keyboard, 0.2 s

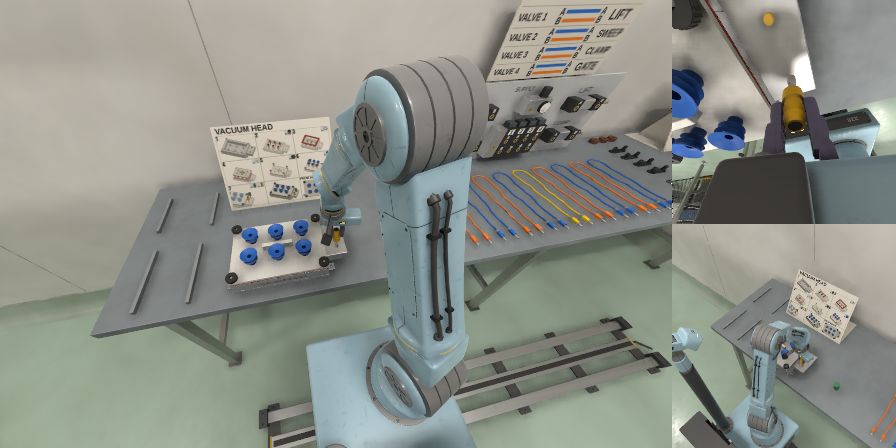R -9 526 428, 0 100 0, 100 0 6, 20. Base. Camera 624, 0 75 66, 100 0 0

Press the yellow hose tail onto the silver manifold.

> d1 f12 x10
